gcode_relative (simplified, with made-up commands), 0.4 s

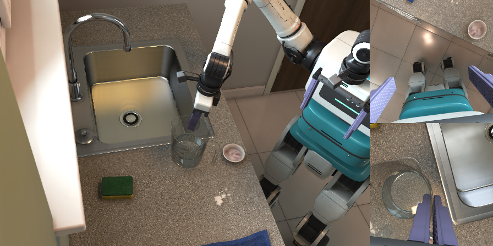R 457 -343 1044, 12 -9 -99, -83 -55 -5, 6. L 305 -16 1247, 0 0 -100, 0 -100 0, 128. Camera 1164 131 2101, -51 -36 -78, -68 73 11

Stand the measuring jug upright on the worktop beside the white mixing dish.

T1 G91 G1 X11.7 Y21.1 Z-23.5 A0.0 B0.0 C0.0 S0.0
